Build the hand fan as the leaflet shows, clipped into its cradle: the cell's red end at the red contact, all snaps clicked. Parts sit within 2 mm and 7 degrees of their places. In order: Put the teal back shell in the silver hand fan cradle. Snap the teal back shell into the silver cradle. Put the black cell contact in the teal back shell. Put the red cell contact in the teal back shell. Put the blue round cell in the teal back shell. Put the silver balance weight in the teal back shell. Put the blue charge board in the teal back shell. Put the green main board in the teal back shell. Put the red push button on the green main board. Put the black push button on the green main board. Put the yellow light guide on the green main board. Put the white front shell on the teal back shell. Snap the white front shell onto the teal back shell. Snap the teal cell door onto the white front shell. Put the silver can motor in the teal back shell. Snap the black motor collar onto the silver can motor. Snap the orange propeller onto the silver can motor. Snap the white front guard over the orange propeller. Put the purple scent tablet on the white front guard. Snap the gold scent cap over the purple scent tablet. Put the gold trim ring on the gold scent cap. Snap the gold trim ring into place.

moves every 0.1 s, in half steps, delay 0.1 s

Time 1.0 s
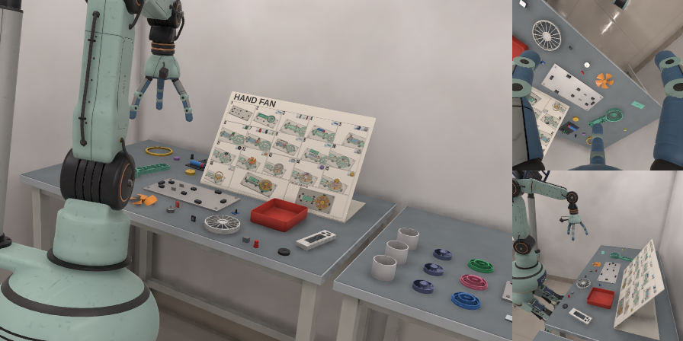C518 R445581614501600500405501533142t500418647i571541647m429541647e434502529

hold
R500506500
R500520500e500518500
R500532500e500532500
R501532498e500536500
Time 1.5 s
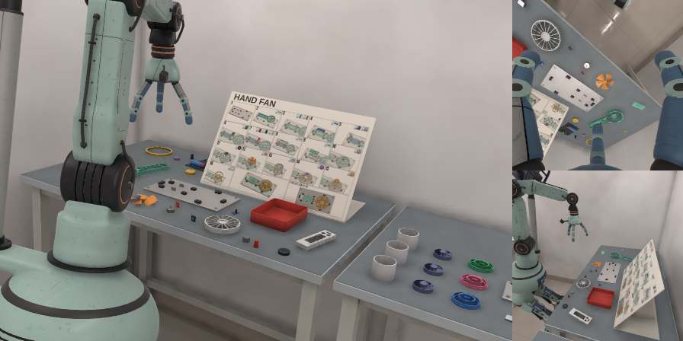C518 R446584614501600500405501533142t500418647i571541647m429541647e434503529

R500518500e501522498
hold
hold
hold
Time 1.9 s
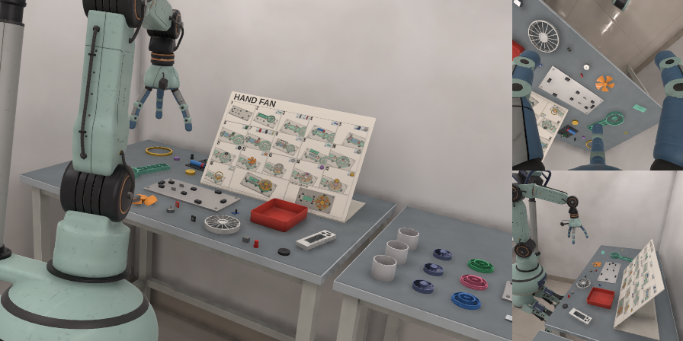C518 R445587614501600500405501533142t500418647i571541647m429541647e434508529

hold
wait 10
B501502499
B504505498
B508509497
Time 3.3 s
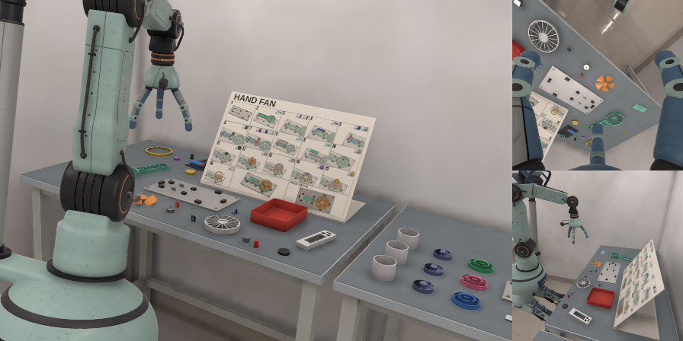C518 R445587614501600500406501533142t500418647i571541647m429541647e434508529

B512513496
B515517495
B518520494
B521523492
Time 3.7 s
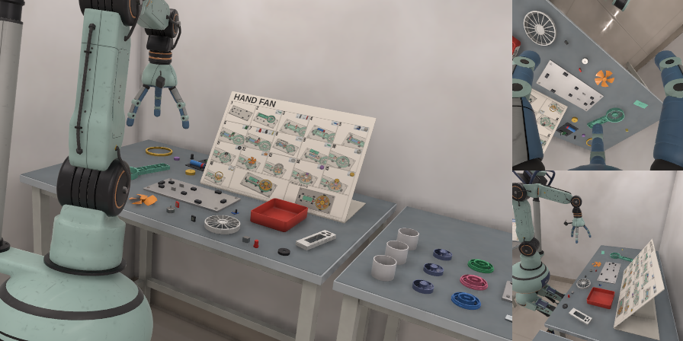C518 R443587621501600500406501534142t500418647i571541647m429541647e431508535

B523526491
B526529490
B528531490
B529533489
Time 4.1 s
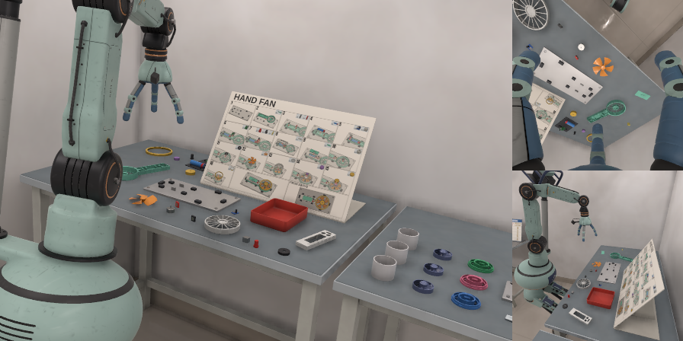C518 R437587635501600500407501537142t500418647i571541647m429541647e423508549

B531535489
B533536488
B534537488
B535539487
